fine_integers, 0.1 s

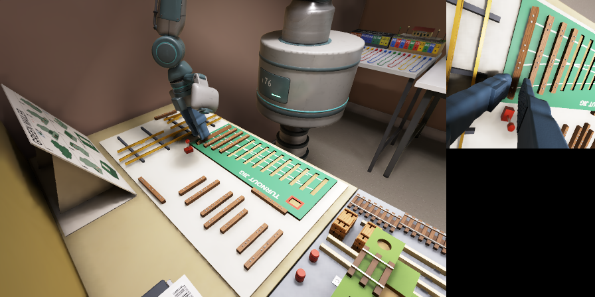R 462 29 723, -18 25 -95, -14 95 28, 16. Base. Camera 744 575 1126, -43 -67 -60, -83 56 -2
46165,2929,72345,2526,-29477,-4076,1596,0,0,0

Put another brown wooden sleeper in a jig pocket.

45096,2475,72513,2516,-28992,-2306,1597,24,-7,-1
